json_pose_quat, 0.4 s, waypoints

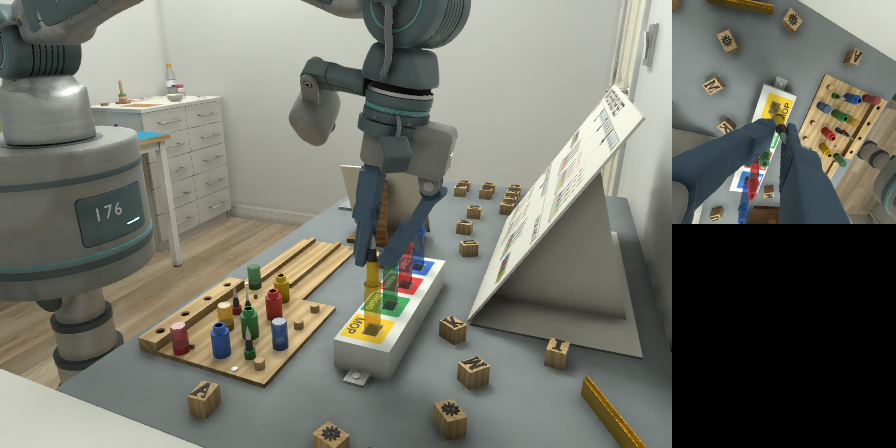R 737 -157 126, -18 0 -98, -98 -7 18, 12. Base. Camera 915 -613 336, -40 85 -34, 91 42 -2
{"arm": {"position": [0.737, -0.157, 0.126], "rotation": [0.061, 0.728, -0.680, -0.066], "gripper": 0.012}, "base": [0.000, 0.000, 0.000]}

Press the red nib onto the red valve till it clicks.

{"arm": {"position": [0.733, -0.157, 0.162], "rotation": [0.061, 0.734, -0.673, -0.067]}}
